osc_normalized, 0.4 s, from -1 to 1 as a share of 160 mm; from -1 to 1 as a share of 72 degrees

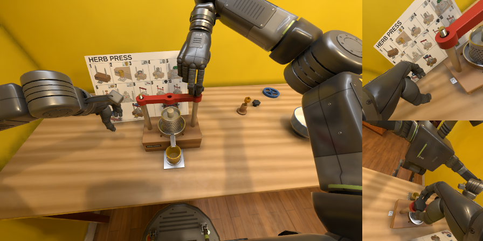R 431 -82 263, -1 -1 -100, -93 37 0, 33, tips 15 22 124, 24 71 126, 6 71 125, -10 40 66, -21 39 59. L 420 202 143, 0 0 -100, -100 0 0, 52, tips 15 -13 125, 24 -80 126, 7 -80 125, -10 -40 66, -22 -40 60. Base. Head -5 45. Camera 105 -5 488, 65 -6 -76, -8 -100 1

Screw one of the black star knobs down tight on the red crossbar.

[-0.003, 0.003, -0.002, -0.003, 0.001, -0.337, 0.67, 0.008, 0.071, -0.017, -0.005, -0.042, -0.011, -0.001, -0.028, -0.010, 0.000, 0.001, -0.013, -0.002, 0.000, -0.013, 0.002, 0.001, -0.001, 0.000, 0.000, 0.000, -0.07, 0.000, 0.000, 0.000, 0.000, 0.000, 0.000, 0.000, 0.000, 0.000, 0.000, 0.000, 0.000, 0.000, 0.000, 0.000, 0.000, 0.000, 0.000, 0.000, 0.000]
